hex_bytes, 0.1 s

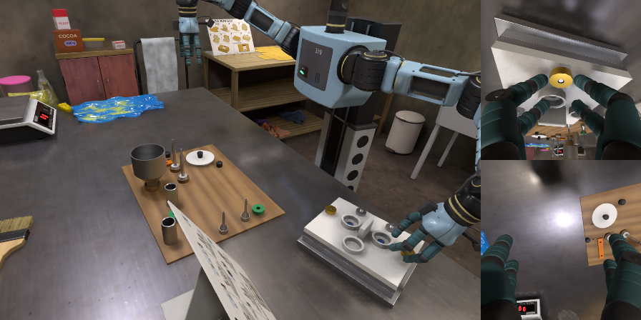R -173 244 1085, 0 100 0, 34 0 -94, 112, tips 19 -66 131, 19 66 131, -19 66 131, -19 -66 131. L 381 489 447, -37 91 21, -50 0 -87, 30, tips 18 23 131, 19 -23 131, -19 -22 131, -19 22 131. Base. Camera 578, 2 53 85, 100 -4 0

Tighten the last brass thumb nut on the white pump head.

80080080080080080000080080080080080080080080080080080080080080080083580186EBF2800800800800800800800800800800800800800800800
